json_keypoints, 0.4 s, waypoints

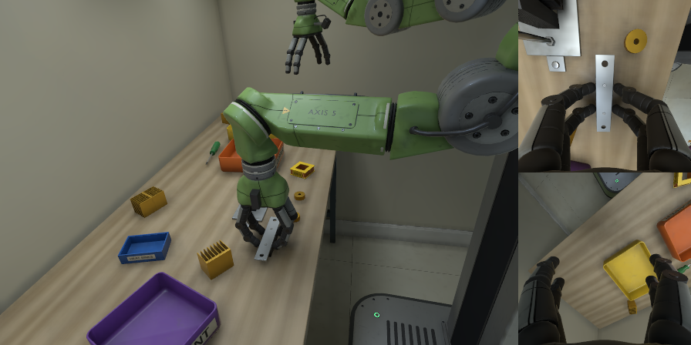R 408 -431 229, 0 0 -100, 55 84 0, 126, tips 18 -74 147, 18 74 147, -18 74 147, -18 -74 147. L 386 169 19, -1 -2 -100, -100 -3 1, 24, tips 19 19 146, 18 -21 147, -18 -21 146, -18 20 146. Base. Camera 212 621 435, 32 -81 -49, -95 -31 -11
{"right": {"points": [407.9, -430.9, 349.3, 367.7, -491.8, 229.3, 447.5, -369.4, 229.4], "thumb": [18.4, -73.8, 146.7], "index": [18.4, 73.7, 146.7], "middle": [-18.4, 73.7, 146.7], "ring": [-18.4, -73.7, 146.7]}, "left": {"points": [387.1, 170.9, 138.8, 364.3, 168.1, 18.9, 408.5, 169.6, 18.7], "thumb": [18.6, 19.4, 146.4], "index": [18.4, -20.8, 146.6], "middle": [-18.4, -20.7, 146.0], "ring": [-18.4, 19.7, 146.3]}, "base": [0.0, 0.0, 0.000]}

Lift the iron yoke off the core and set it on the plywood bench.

{"right": {"points": [408.1, -431.3, 348.9, 367.9, -492.2, 228.8, 447.6, -369.7, 229.0], "middle": [-18.4, 73.6, 146.7]}, "left": {"points": [386.7, 170.6, 137.6, 354.2, 167.5, 17.8, 417.7, 169.6, 17.4], "thumb": [18.6, 29.6, 146.2], "index": [18.4, -29.3, 146.5], "middle": [-18.4, -30.1, 145.9], "ring": [-18.4, 29.7, 146.1]}, "base": [-0.2, 0.1, 0.000]}
